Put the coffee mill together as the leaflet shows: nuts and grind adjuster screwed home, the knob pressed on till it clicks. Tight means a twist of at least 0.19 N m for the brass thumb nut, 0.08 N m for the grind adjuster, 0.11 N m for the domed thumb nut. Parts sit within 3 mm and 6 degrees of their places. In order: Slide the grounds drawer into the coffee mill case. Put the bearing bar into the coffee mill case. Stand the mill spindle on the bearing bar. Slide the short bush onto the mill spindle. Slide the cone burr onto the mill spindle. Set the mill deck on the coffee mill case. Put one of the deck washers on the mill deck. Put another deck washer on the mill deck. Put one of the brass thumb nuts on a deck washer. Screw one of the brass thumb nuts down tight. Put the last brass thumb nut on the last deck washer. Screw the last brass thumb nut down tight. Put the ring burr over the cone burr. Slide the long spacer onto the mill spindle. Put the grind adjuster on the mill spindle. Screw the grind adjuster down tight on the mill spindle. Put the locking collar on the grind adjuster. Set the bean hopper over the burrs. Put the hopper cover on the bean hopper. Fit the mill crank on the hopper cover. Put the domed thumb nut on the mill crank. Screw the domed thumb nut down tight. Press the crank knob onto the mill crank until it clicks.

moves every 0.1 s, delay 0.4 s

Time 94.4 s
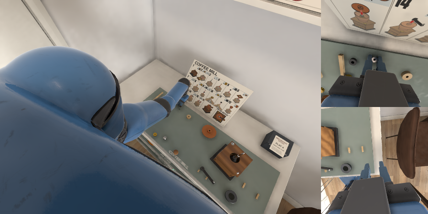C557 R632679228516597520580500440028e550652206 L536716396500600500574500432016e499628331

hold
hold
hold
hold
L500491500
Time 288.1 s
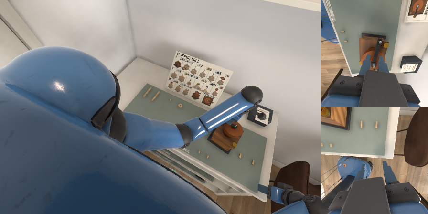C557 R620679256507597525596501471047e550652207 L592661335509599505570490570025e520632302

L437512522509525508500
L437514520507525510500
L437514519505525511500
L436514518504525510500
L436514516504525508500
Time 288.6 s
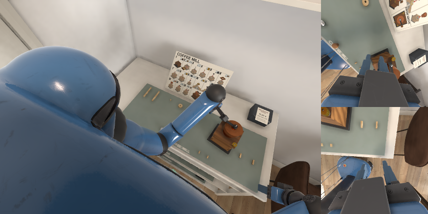C557 R620679256507597525596501471047e550652206 L557663348514597521596481522025e493647296

L436514514503525507500
L436514513501525506500
L437513512500525504500
L438513511500525502500
L441513509501523501500
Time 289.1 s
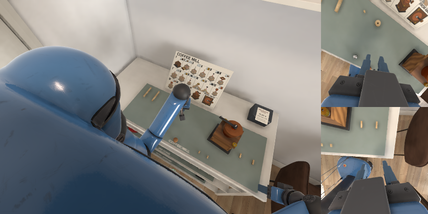C557 R620679256507597525596501471047e550652206 L522670357510597523596497473025e475651287

L447512507502521500500
L462509505502516499500
L476506503502509500500
L489503502501504501500
L497501501
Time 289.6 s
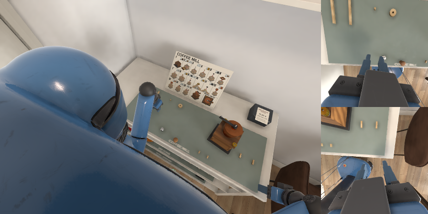C557 R620679256507597525596501471047e550652206 L491676362516597518577499436025e470652280

hold
L500500500500500500500
hold
B497504500
B494511499
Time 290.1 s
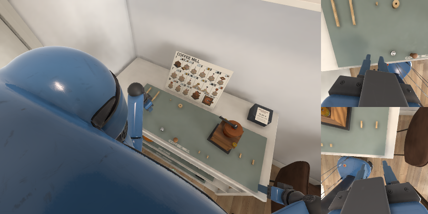C557 R620679256507597525596500471047e550652206 L482679364519597518568500427025e469652279

B491519499
R497498501500500499500 B487526499
B484533499
B482537499
B481539499
B480540498
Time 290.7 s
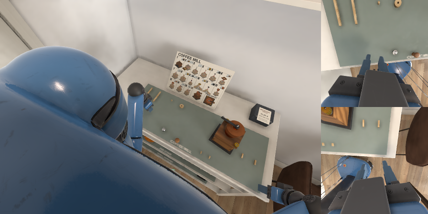C557 R619679256507597525596501471047e547652207 L482678364518597518568501427025e466652280

B480541498
B481539499
B483535499
B485531499
B488525499
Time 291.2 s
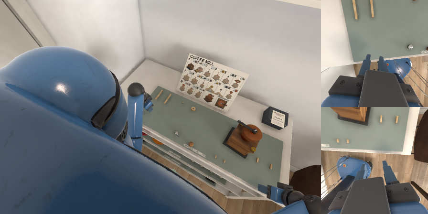C557 R620679256507597525596500471047e547652207 L483679364519597518568500427025e467652280

L502499499 B491518499
R502501499 B495510499
hold
hold
hold
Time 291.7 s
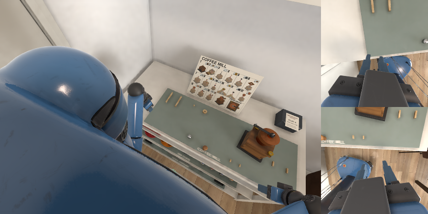C557 R620678256508597525596500471047e550652206 L483679363519597518568500427025e470652279

hold
hold
R492501507499497500492
R486505515499494500500
R476510526498489501500
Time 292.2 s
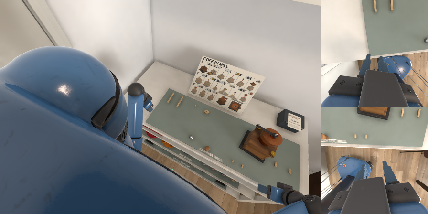C557 R619679256507597525596500471047e549652206 L482678364519597518568500427025e468652279

R466514537496484501500
R461516543496481500500
R458516545496480500500
R457516546496480500500
R458516547496480500500
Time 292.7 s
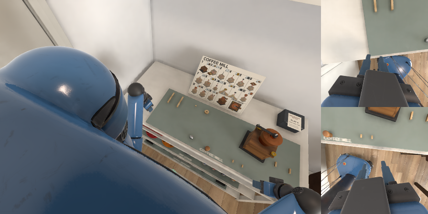C557 R611682265504597522599500484039e549652206 L483679364519597518568500427025e469652279

R459516546496480500500
R459516546496479500500
R459516546496479499500
R458516546497480499500
R458516547497480499500
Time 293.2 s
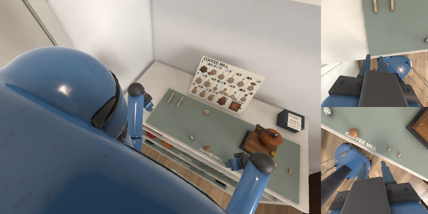C557 R588691290498599513598499522039e554651215 L483679363519597518568500427025e469652279

R459515547497480498500
R462514544498481498500
R467512539498483498500
R476508528499488498500
R485505517500493499500
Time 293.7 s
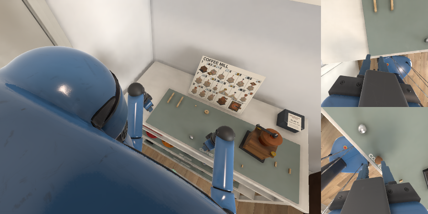C557 R565701315497600504582500558039e553646237 L483679363519597518568500427025e469652279

R494502508
R499500502500499500500
hold
hold
hold
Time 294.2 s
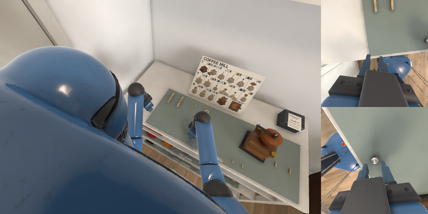C557 R551707331500600500566500575039e550639251 L483679363519597518568500427025e469652279

hold
hold
R501499500
hold
hold
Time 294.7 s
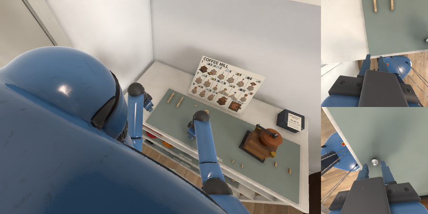C557 R551707331500600500566500575039e550639252 L483679363519597518568500427025e469652279

R500500501
hold
R500502500
R500507499
R500512499
R500516499
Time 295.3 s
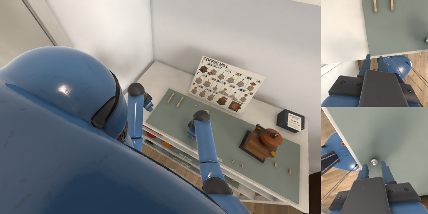C557 R551706331500600500566500575039e550639252 L483679363519597518568500427025e469652279

R500516499
R500512499
R500507500
R500503500
hold
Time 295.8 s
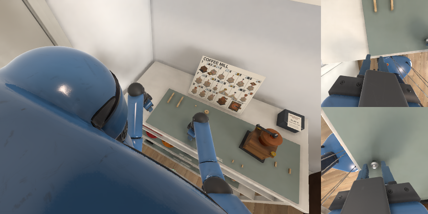C557 R551713331500600499566500575039e550639253 L483679363519597518568500427025e469652279

R500499500501500500480
hold
R500500499500500500500
hold
hold
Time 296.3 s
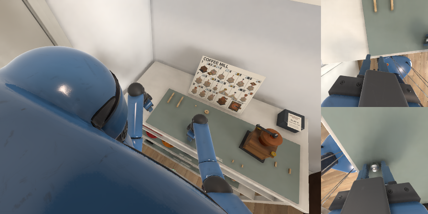C557 R551715331500600500566500575039e550638253 L483679363519597518568500427025e469652279

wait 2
R500497500
R500493500
R500489500
R500487500
R500488500
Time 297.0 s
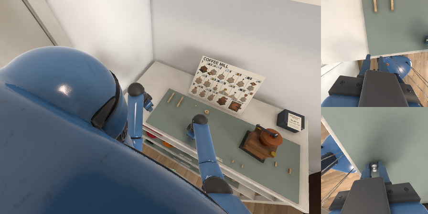C557 R551715331500600500566500575024e550639253 L483679363519597518568500427025e469652279

R500492500
R500496500
hold
hold
hold
